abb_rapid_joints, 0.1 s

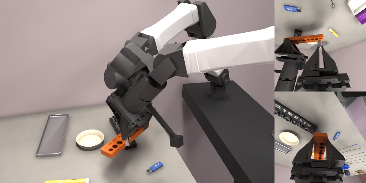R joints 31 34 77 61 87 -12, 414 -91 100, 10 13 -99, -69 73 2, 42. L joints 28 23 84 38 82 -12, 475 58 170, 44 -40 -80, 68 73 1, 10. Camera 533 616 589, -13 -88 -46, -99 15 0
T_ROB_R: MoveAbsJ [30.6,33.7,77.2,60.5,86.7,-12.4], vmax, fine, tool0;
T_ROB_R: g_MoveTo 41.7;
T_ROB_L: MoveAbsJ [28.5,22.5,83.7,38.1,82.0,-12.4], vmax, fine, tool0;
T_ROB_L: g_MoveTo 9.7;

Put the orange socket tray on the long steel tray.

T_ROB_R: MoveAbsJ [30.4,34.2,76.0,61.6,85.3,-21.0], vmax, fine, tool0;
T_ROB_R: g_MoveTo 31.7;
T_ROB_L: MoveAbsJ [28.9,24.0,82.6,37.7,82.3,-12.1], vmax, fine, tool0;
T_ROB_L: g_MoveTo 0.0;
